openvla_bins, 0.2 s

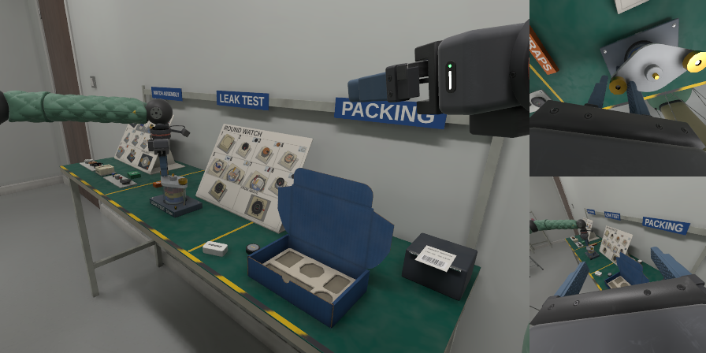R 148 -94 294, -19 -21 96, 97 -20 15, 110. L -359 -20 1076, -1 95 30, 25 30 -92, 35. Base. Camera 438, 1 -95 -31

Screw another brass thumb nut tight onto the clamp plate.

128 128 128 128 128 128 255 128 127 128 129 48 102 81 128 128 128
